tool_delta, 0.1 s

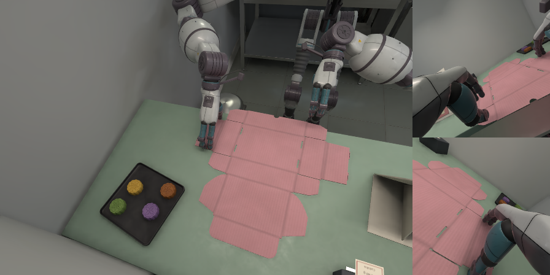R -73 758 549, -1 100 -1, -34 -1 -94, 119, tips 20 -12 152, 30 134 150, 4 137 151. L 290 693 559, -15 89 -44, 29 46 84, 33, tips 22 -29 153, 30 -84 155, 6 -83 154. Base. Camera 1654, -11 82 56, 99 14 0

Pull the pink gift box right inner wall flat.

R502493502501500500500t501501500i500500500m501497501 L500500500500500500486t500492499i500505498m500502499 B500500500
